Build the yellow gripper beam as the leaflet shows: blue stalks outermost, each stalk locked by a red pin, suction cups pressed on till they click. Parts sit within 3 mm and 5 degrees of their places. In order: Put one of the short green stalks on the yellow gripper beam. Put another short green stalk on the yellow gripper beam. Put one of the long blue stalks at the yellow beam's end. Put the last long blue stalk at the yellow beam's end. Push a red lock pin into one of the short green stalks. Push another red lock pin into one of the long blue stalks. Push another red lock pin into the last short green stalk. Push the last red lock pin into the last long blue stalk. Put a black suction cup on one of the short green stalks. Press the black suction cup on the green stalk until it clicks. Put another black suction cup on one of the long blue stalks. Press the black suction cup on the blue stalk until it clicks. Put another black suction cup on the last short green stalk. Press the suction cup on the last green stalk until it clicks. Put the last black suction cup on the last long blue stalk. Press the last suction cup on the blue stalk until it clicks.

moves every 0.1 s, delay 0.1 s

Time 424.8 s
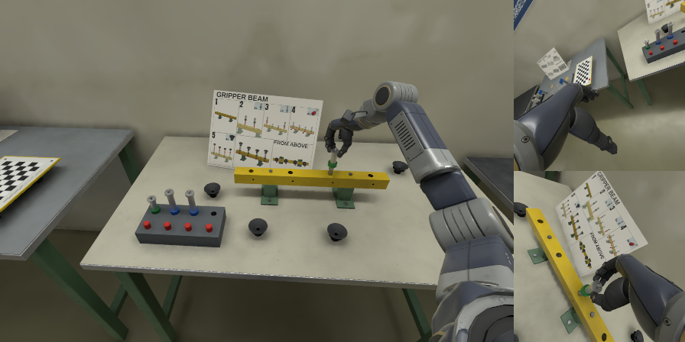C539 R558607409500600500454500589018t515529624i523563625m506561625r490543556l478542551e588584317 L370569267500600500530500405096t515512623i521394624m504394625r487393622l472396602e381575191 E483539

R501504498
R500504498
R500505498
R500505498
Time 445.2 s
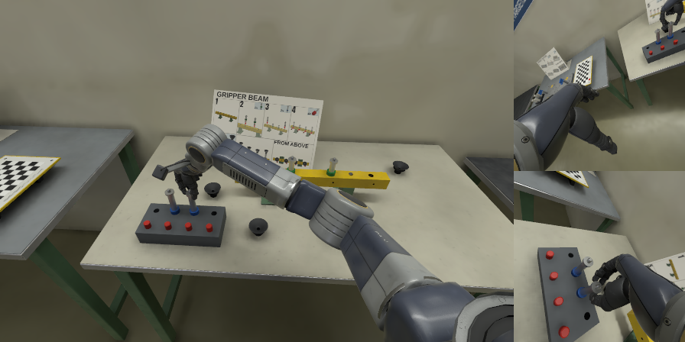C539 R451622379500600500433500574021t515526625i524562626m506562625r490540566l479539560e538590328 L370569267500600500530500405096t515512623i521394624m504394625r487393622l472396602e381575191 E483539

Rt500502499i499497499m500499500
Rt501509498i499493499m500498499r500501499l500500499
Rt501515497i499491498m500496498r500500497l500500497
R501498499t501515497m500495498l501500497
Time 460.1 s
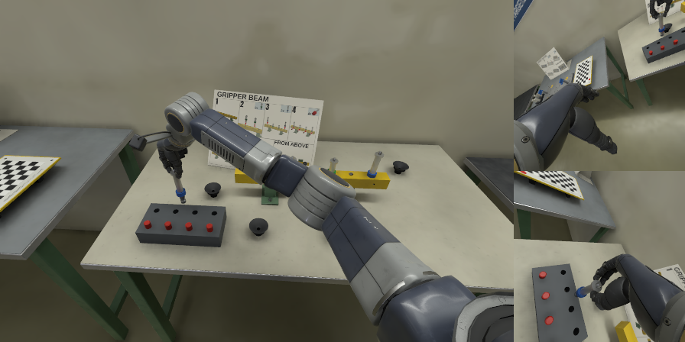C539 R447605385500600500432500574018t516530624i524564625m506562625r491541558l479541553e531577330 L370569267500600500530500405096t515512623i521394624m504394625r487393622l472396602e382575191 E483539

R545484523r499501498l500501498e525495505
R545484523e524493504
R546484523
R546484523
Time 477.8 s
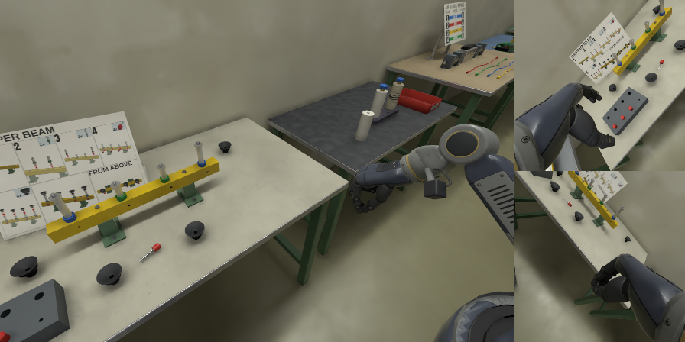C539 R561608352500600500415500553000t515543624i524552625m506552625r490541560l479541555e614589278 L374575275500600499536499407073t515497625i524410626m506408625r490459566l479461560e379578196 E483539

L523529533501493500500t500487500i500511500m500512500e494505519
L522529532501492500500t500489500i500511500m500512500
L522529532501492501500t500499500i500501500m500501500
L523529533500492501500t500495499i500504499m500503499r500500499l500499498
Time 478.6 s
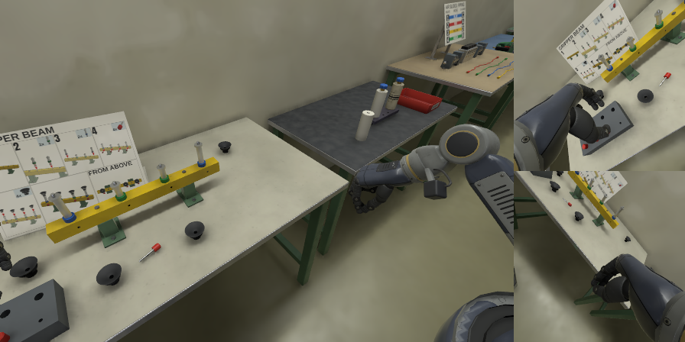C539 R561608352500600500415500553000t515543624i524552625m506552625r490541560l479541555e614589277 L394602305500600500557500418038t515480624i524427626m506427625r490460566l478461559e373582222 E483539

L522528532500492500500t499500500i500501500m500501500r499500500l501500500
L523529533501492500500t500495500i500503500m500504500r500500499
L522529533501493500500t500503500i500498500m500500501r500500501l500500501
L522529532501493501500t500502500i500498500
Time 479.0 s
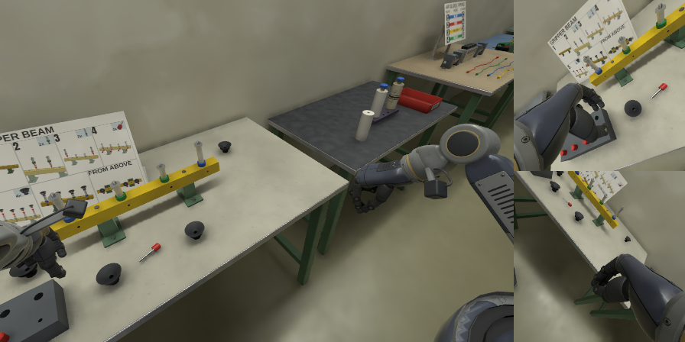C539 R561608352500600500415500553000t515543624i524552625m506552625r490541560l479541555e614589277 L404614320500600500567499426031t515476624i524430625m506429625r490460566l479461559e376585242 E483539

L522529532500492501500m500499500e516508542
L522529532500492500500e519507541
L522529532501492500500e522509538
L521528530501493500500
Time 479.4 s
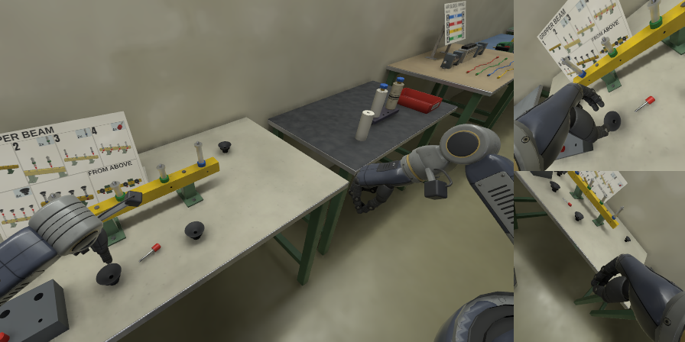C539 R561608352500600500415500553000t515543624i524552625m506552625r490541560l479541555e614589277 L412626333500600499574499433036t515478624i524428625m506428625r490460566l479461560e382588256 E483539

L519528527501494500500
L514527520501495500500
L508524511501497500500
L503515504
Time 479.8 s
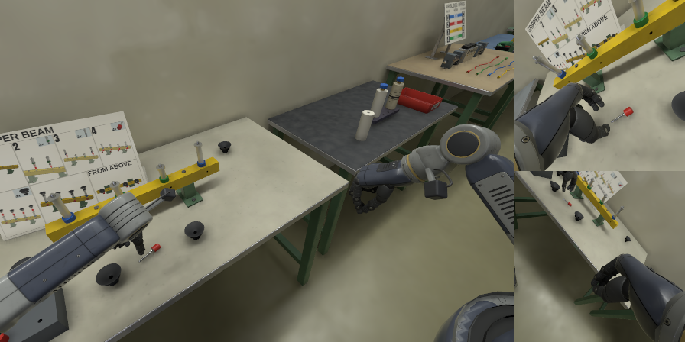C539 R561608352500600500415500553000t515543624i524552625m506552625r490541560l479541555e614589277 L420640346500600500581500441036t515479624i524428625m506428625r490460566l479461560e392594269 E483539

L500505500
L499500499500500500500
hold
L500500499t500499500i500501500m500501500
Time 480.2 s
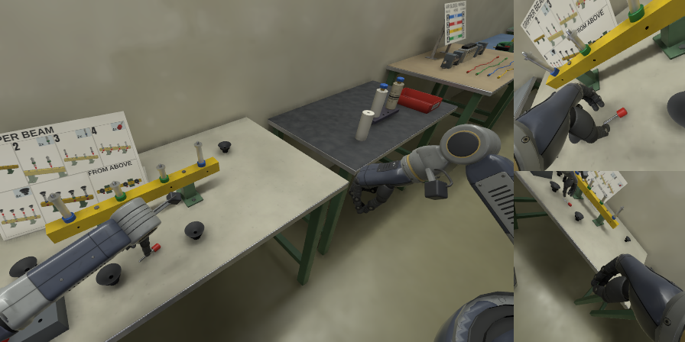C539 R561608352500600500415500553000t515543624i524552625m506552625r490541560l479541555e614589277 L421643347500600500581500441036t515479624i524428625m506428625r490460566l479461560e393595269 E483539

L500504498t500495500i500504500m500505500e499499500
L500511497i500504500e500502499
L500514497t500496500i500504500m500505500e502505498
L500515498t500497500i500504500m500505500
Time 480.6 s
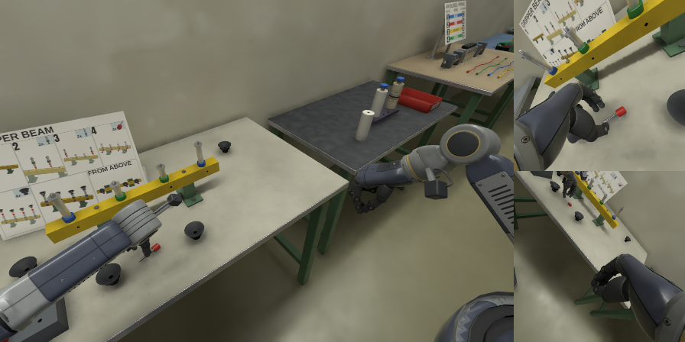C539 R561608352500600500415500553000t515543624i524552625m506552625r490541560l479541555e614589277 L421646346500600500581500441027t515474624i524431625m506432625r490460566l479461560e393596269 E483539

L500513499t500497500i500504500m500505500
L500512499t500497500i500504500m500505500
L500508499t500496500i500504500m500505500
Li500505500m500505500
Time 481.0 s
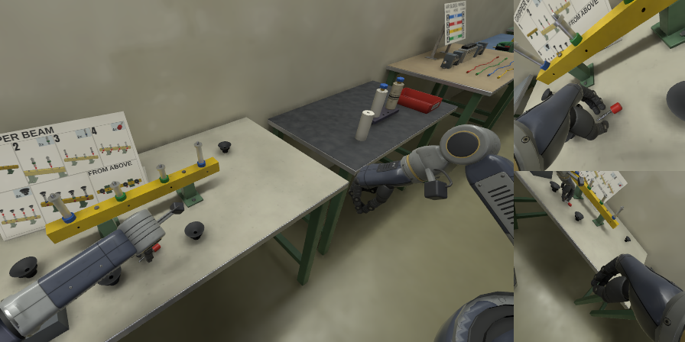C539 R561608352500600500415500553000t515543624i524552625m506552625r490541560l479541555e614589277 L421652346500600500581500441018t515471624i524436625m506439625r490460566l479461560e394598268 E483539

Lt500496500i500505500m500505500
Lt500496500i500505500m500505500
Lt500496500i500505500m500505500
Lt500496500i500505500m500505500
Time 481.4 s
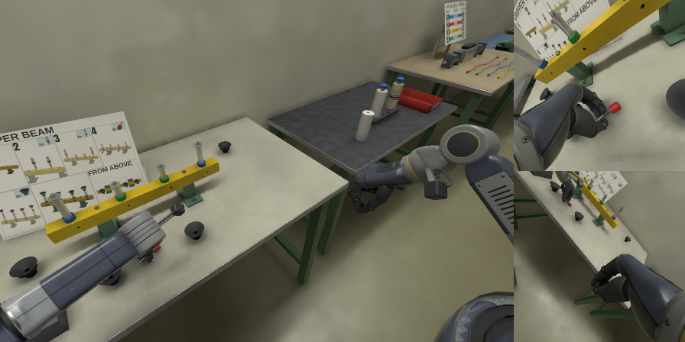C539 R561608352500600500415500553000t515543624i524552625m506552625r490541560l479541555e614589277 L421653346500600500581500441007t515466624i524442625m506445625r490460566l479461560e394598268 E483539

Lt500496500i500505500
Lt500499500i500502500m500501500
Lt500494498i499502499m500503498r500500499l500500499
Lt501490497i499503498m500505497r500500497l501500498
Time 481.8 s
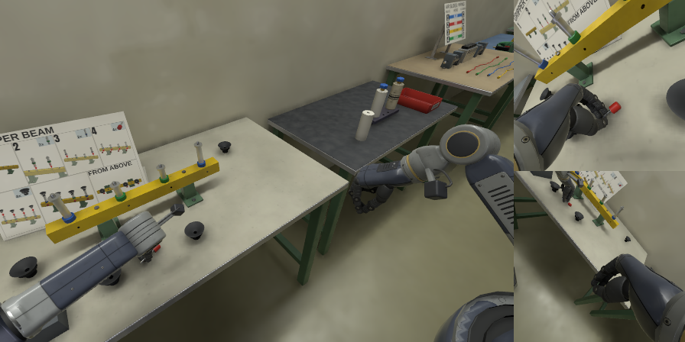C539 R561608352500600500415500553000t515543624i524552625m506552625r490541560l479541555e614589277 L421652346500600500581500441004t515465625i524446626m506447626r490460566l479461560e394598268 E483539

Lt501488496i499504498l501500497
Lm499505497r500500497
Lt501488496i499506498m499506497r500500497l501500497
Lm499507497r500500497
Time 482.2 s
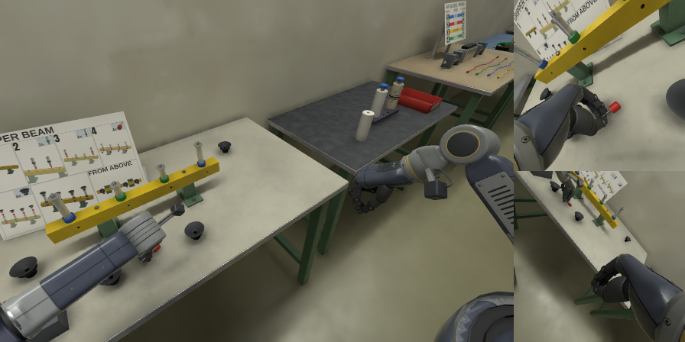C539 R561608352500600500415500553000t515543624i524552625m506552625r490541560l479541555e614589277 L421652346500600500581500441002t515463624i524446625m506448625r490460563l479461556e394598268 E483539

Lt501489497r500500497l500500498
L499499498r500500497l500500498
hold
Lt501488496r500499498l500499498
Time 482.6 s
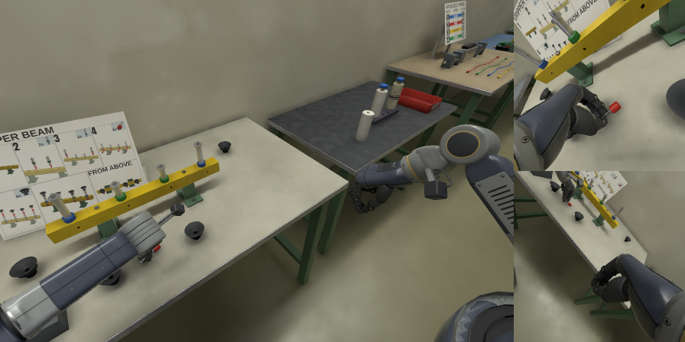C539 R561608352500600500415500553000t515543624i524552625m506552625r490541560l479541555e614589277 L421652346500600500581500441001t515464624i524446625m506448626r490460559l479461553e394598268 E483539

hold
hold
L499488498501503498500r499499499l500499499
L499477497502507497500
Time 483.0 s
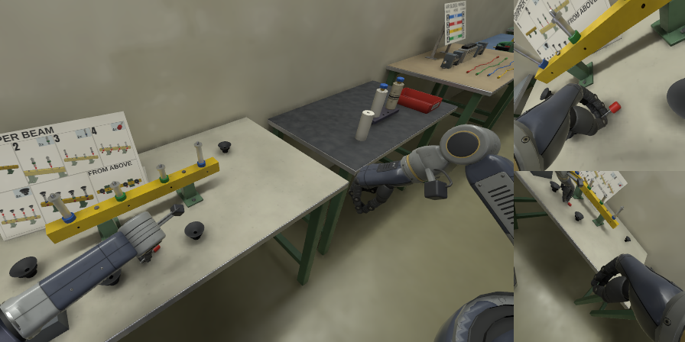C539 R561608352500600500415500553000t515543624i524552625m506552625r490541560l479541555e614589277 L421651346501600500580500440001t515464624i524446625m506448626r490459557l479460552e393598267 E483539

L499471495505512495500e481490483
L499471494507518492500r500499499l500499500
L499473493507521490500
L499475494507522490500
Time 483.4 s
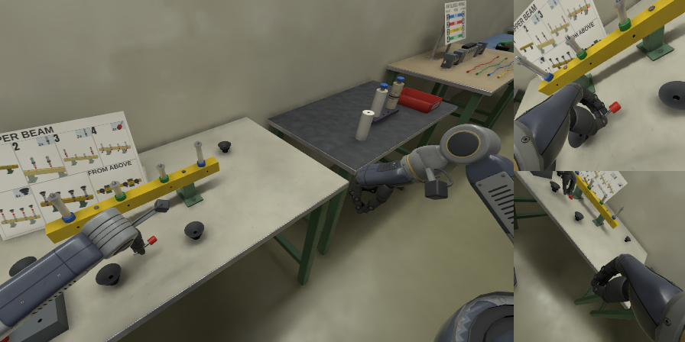C539 R561608352500600500415500553000t515543624i524552625m506552625r490541560l479541555e614589277 L421638344512599507563498422001t515464624i524446625m506448626r490458556l478459551e385595256 E483539

L499476494508522491500e484496466
L499476494508522491500
L499477494507522490500
L500476494507522490500
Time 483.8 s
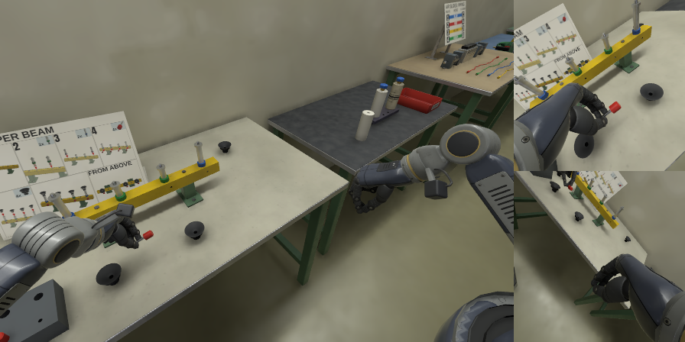C539 R561608352500600500415500553000t515543624i524552625m506552625r490541560l479541555e614589277 L422628342529595512533501406001t515464624i524446625m506448626r490458556l478459551e379593242 E483539

L499476495508522490500
L499477495508522490500
L499477495508522490500
L500477495508522490500
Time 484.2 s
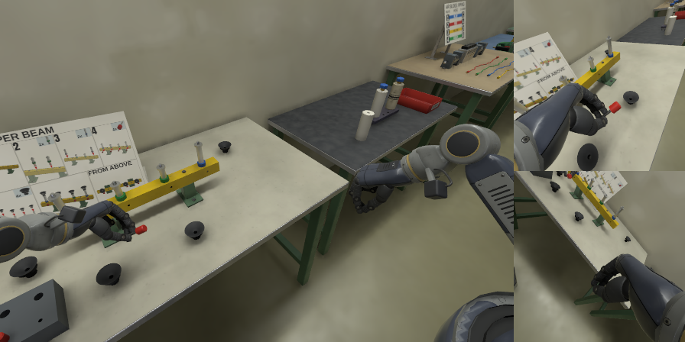C539 R561608352500600500415500553000t515543624i524552625m506552625r490541560l479541555e614589277 L423617340546588510501511401001t515464624i524446625m506448626r490458556l478459551e378594236 E483539

L500477495507522491500
L501477495507522491500e504504513
L501477496508522490500e504501517
L500477496508521490500
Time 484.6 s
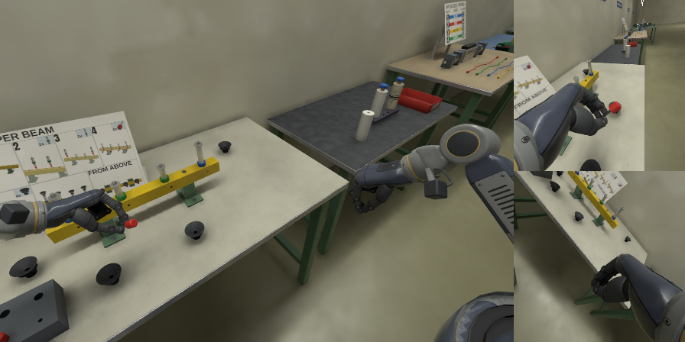C539 R561608352500600500415500553000t515543624i524552625m506552625r490541560l479541555e614589277 L423607339560580502471524407001t515464624i524446625m506448626r490458556l478459551e380596240 E483539

L501482496506518492500
L501487496505513495500
L500493498503507497500
hold
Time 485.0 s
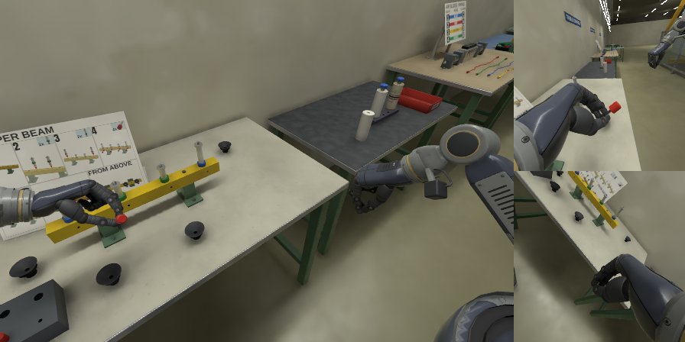C539 R561608352500600500415500553000t515543624i524552625m506552625r490541560l479541555e614589277 L423601337566575495456534417001t515464624i524446625m506448626r490458556l478459551e382596246 E483539

hold
hold
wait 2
L501500498
hold
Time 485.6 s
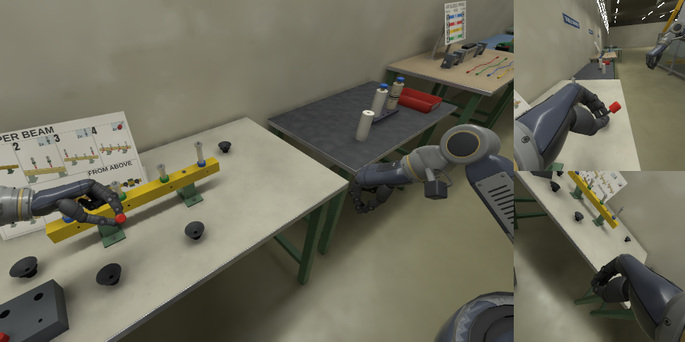C539 R561608352500600500415500553000t515543624i524552625m506552625r490541560l479541555e614589277 L424601337567574495456534417001t515464624i524446625m506448626r490458556l478459551e382596246 E483539

L500500499
hold
hold
R487496495503496501500i499499500m500499500
R474493491507492501500t500496501i500505501m501505501r500500502l500499501
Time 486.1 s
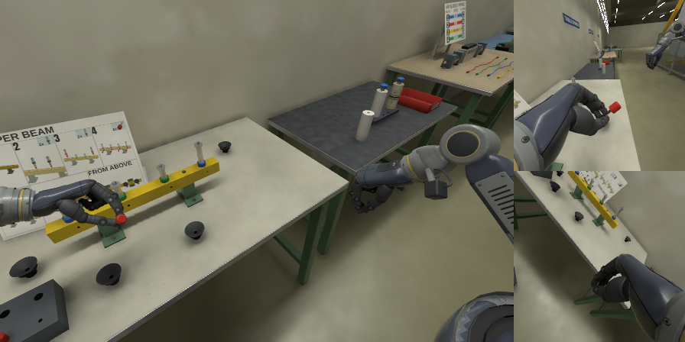C539 R559608351499600502414499551000t515543624i524552625m506552625r490541560l479541555e614589277 L424601337567575495456534417001t515464624i524446625m506448626r490458556l478459551e382596246 E483539

R462492488510490501500t500484501i501512501m501514501r500499504l501499503
R455491486511488502500t501479500i501520500m500518500r500499505l500499504e495507507
R452490485511486502500t500480500i499515500m500518500r500499503e495505510
R452490485512485502500i499512499r500500502l500500502e493506513
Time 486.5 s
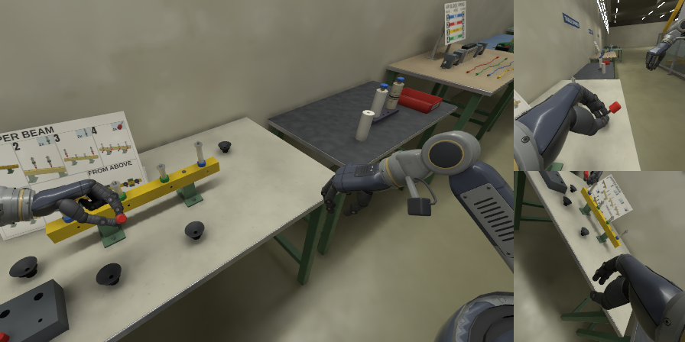C539 R541604347496598517407490534031t515524624i524570626m506570625r490540565l478539559e612592280 L424601337567574495456534417001t515464624i524446625m506448626r490458556l478459551e382596246 E483539

R452491485512486503500e491507515
R452491485512486503500e490506518
R453490485512486503500e489504521
R453491485512486503500e487503524
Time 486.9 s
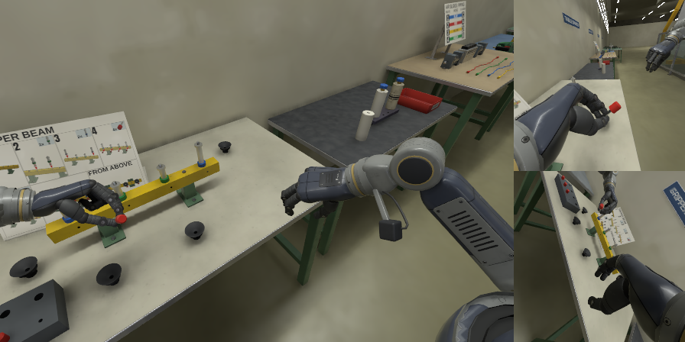C539 R519600341486594533402482510042t515518625i524576625m507576626r490540566l479539560e608595288 L424601337567575495456534417001t515464624i524446625m506448626r490458556l478459551e382596246 E483539

R453491486512486503500e484501527
R453491486512486502500e483500529
R453491486512486502500e480497531
R453491485512486503500e478496531
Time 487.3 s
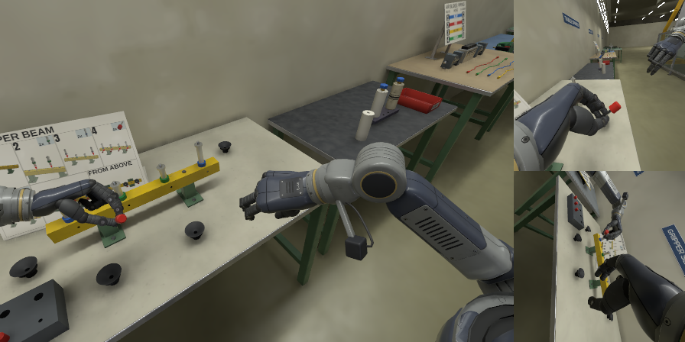C539 R498596335475586545403480486042t515518625i524576625m507576626r490540566l479539560e600594301 L424601337567575495456534417001t515464624i524446625m506448626r490458556l478459551e382596246 E483539

R453491486512486503500e475496531
R453491486512486503500e471495531
R453491486512486503500e468494530
R454491486512486503500e466494527
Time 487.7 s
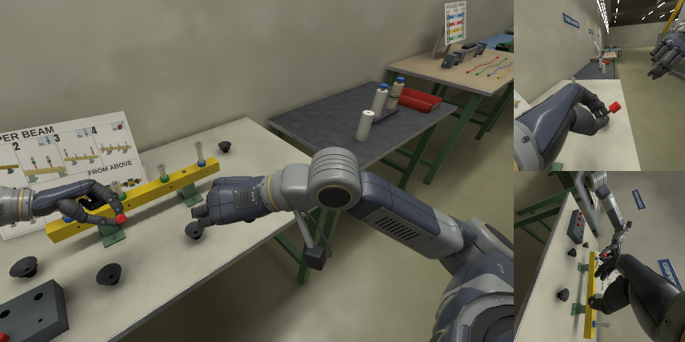C539 R476591329462576553410481462042t515518625i524576625m507576626r490540566l479539560e587591315 L424601337567574495456534417001t515464624i524446625m506448626r490458556l478459551e382596246 E483539

R454491486512486503500e464493525
R454491487512486503500e463491523
R455492488512486502500
R456493489511487502500
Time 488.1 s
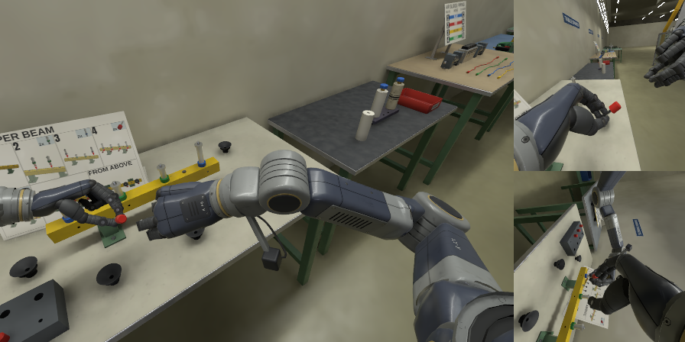C539 R455587324448565556421487441042t515518625i524576625m507576626r490540566l479539560e571587325 L424601337567574495456534417001t515464624i524446625m506448626r490458556l478459551e382596246 E483539

R461498494509490502500 Lt500488496i499505498r500499499
R469502499507492502500
R478507505
R486510509501499501500
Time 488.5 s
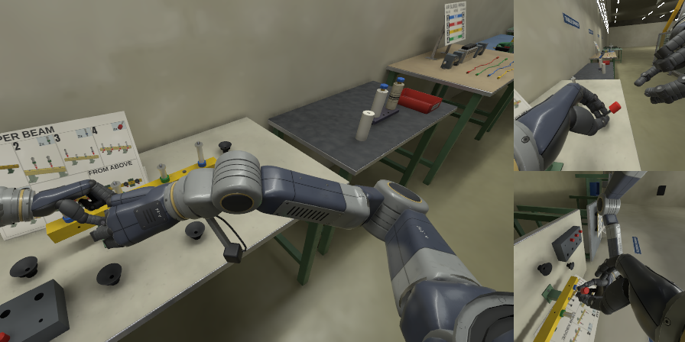C539 R441587323440558555429492431042t515518625i524576625m507576626r490540566l479539560e561585328 L424601337567574495456534417001t515464624i524446625m506448626r490457556l478458551e382596246 E483539

R494507506
hold
hold
hold
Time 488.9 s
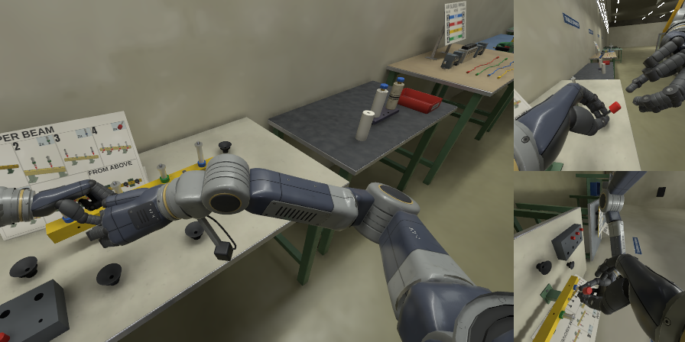C539 R438590325440557555429492430042t515518625i524576625m507576626r490540566l479539560e558587328 L424601337567574495456534417001t515464624i524446625m506448626r490457556l478458551e382596246 E483539

hold
R498502504499499501500
R495505508498498501500
R494507508499498500500e498499501
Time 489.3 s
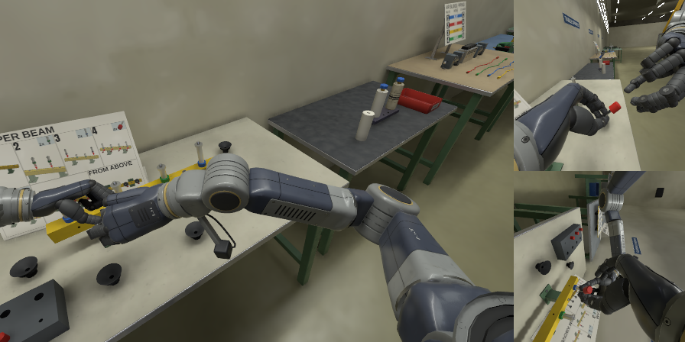C539 R437591327438558553430490430042t515518625i524576625m507576626r490540566l479539560e557588328 L424601337567574495456534417001t515464624i524446625m506448626r490457556l478458551e382596246 E483539

R494507507e496500501
R494506506500499500500e495503500
R494505504e495503500
R494505504e495502500
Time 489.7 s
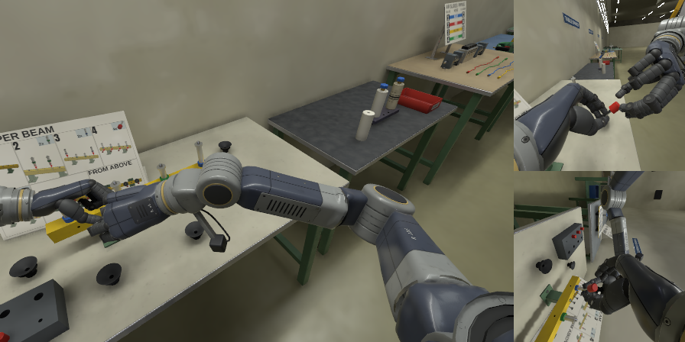C539 R433594330438558552431490428042t515518625i524576625m507576626r490540566l479539560e555588328 L424601337567574495456534417001t515464624i524446625m506448626r490457556l478458551e382596246 E483539

R495506504
R498503502
hold
R501499499
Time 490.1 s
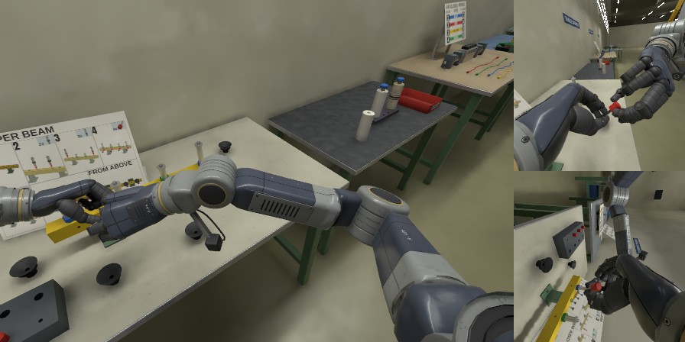C539 R432596331438558552431490428042t515518625i524576625m507576626r490540566l479539560e554588328 L424601337567574495456534417001t515464624i524446625m506448626r490457556l478458551e382596246 E483539

hold
Rt500507500i500496500m500495500
hold
Rt500507500i500496500m500494500
Rt500505500i500496500m500494500
Rt500505500i500496500m500494500
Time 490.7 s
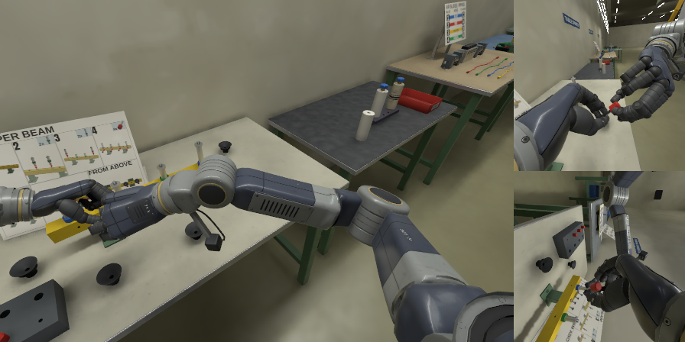C539 R432596331438558552431490428030t515526625i524571625m507570626r490540566l479539560e554588328 L424601337567574495456534417001t515464624i524446625m506448626r490457556l478458551e382596246 E483539

Rt500505500i500496500m500494500
Rt500505500i500496500m500494500
Rt500505500i500496500m500494500
Rt500505499i500496500m500494499
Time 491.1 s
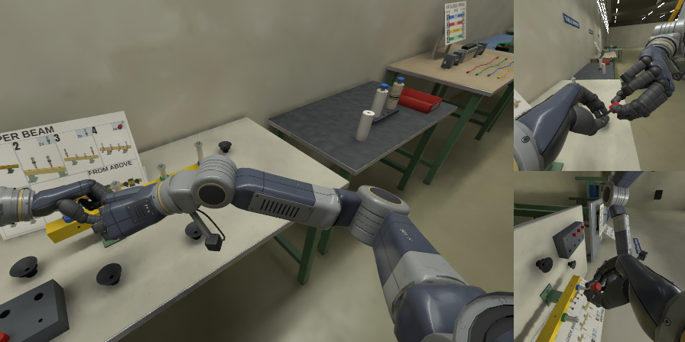C539 R432596331438558552431490428017t515532625i524566625m507562626r490540566l479539560e554588328 L424601337567574495456534417001t515464624i524446625m506448626r490457556l478458551e382596246 E483539

Rt500501499i500496500m500499499
Ri500496500
Ri500496500
Rt500499500i500495500
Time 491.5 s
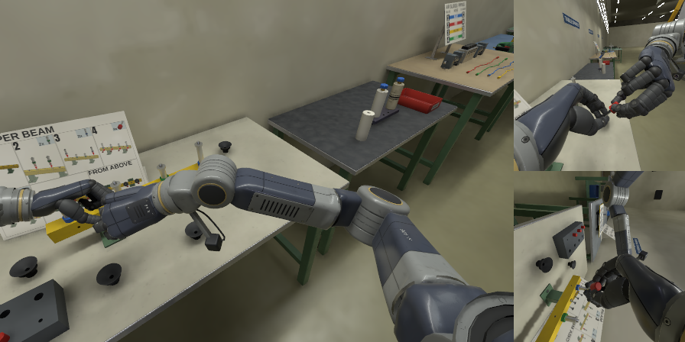C539 R432596331438558552431490428014t515532624i524561625m507561625r490540566l479539560e554588328 L424601337567574495456534417001t515464624i524446625m506448626r490457556l478458551e382596246 E483539

Rt500501500i500499500
Rt500508498i499498499m499497499r500500499l500500499
Rt501513496i499496498m499495498r500500497l501500497
Rt501510497
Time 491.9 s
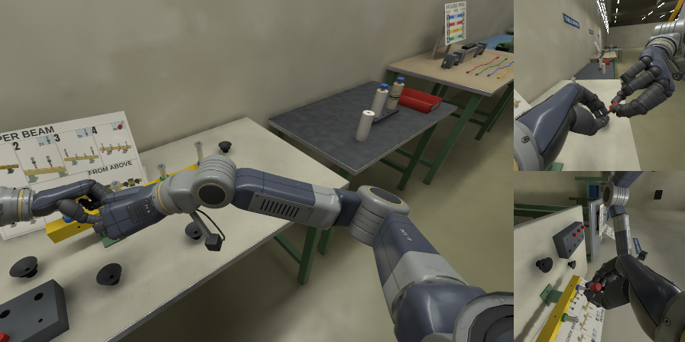C539 R432596331438558552431490428012t515533624i523560625m506560625r490540565l479539559e554588328 L424601337567574495456534417001t515463624i524446625m506448626r490457556l478458551e382596246 E483539

Rt501510497i499495498m500495498r500500497l501500497
Ri499494498r500500497
Rt501511497m500495498r500500497l500500498
Rr500500497l500500498
